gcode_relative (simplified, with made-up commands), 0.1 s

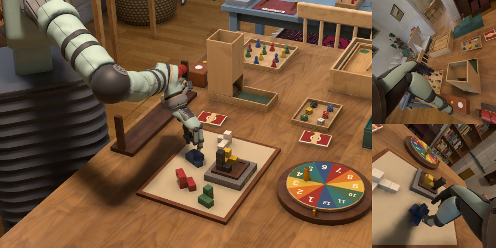R 364 -400 75, 0 0 -100, 34 -94 0, 22, tips 13 15 105, 13 63 106, 5 36 62. L 514 -3 337, 0 0 -100, -100 0 0, 81, tips 13 10 103, 18 -89 104, 3 -89 105. Base. Camera -13 -1770 1038, 21 82 -53, 96 -28 -5

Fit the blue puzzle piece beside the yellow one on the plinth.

T1 G91 G1 X-0.1 Y-0.3 Z-5.2 A0.0 B0.0 C0.0 S16.3
T1 M100 (thumb) 0.0 2.5 0.0
T1 M100 (index) 0.0 -3.5 0.0
